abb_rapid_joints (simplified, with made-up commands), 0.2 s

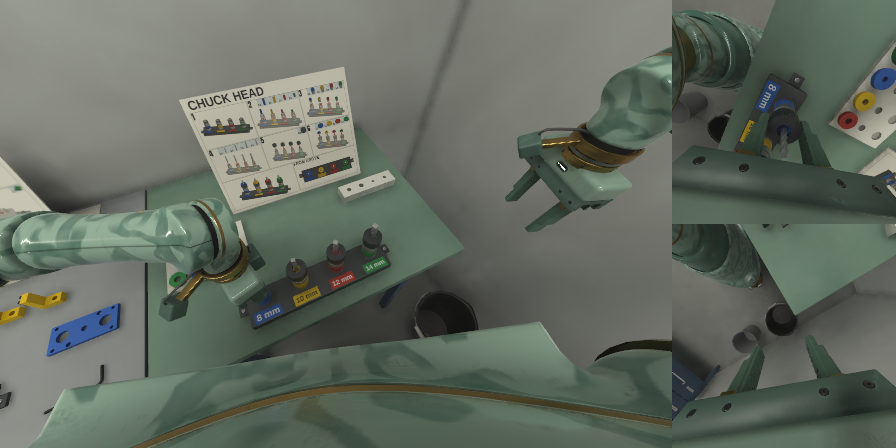R joints 71 88 -60 131 -126 117 95, 321 -378 215, 0 0 -100, 100 -1 0, 58. L joints 71 41 -87 140 108 -117 -100, 277 137 104, 0 0 -100, 83 55 0, 40. Torso joints 378. Base. Camera 122 -9 541, 54 -7 -84, -12 -99 0
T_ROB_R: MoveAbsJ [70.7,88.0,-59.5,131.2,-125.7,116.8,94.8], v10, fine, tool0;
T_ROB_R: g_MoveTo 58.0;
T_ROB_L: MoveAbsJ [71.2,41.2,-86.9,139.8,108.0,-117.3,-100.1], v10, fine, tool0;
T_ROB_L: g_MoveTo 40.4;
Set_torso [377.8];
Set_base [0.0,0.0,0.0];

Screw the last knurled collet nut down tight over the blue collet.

T_ROB_R: MoveAbsJ [70.7,88.1,-59.5,131.1,-125.7,116.7,94.7], v10, fine, tool0;
T_ROB_L: MoveAbsJ [69.8,40.8,-85.3,139.6,108.8,-119.2,-119.2], v40, fine, tool0;
T_ROB_L: g_MoveTo 31.4;
Set_base [0.0,0.2,0.0];
